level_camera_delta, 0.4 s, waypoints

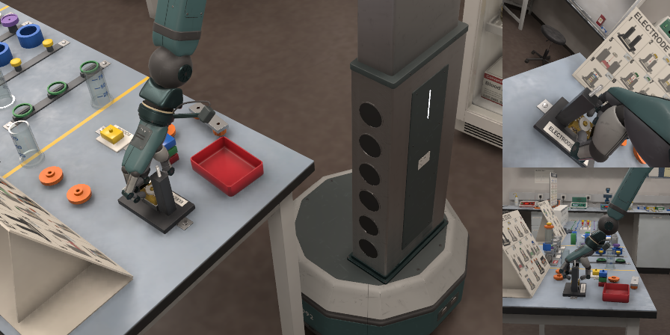R -278 927 924, 0 100 0, -67 0 -75, 19, tips 17 23 106, 17 71 108, 6 43 74. Base. Camera 1826, -7 69 72, 99 10 0

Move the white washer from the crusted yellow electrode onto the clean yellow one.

R500500500500500500493t501505500i501494500m500500499 B500500500
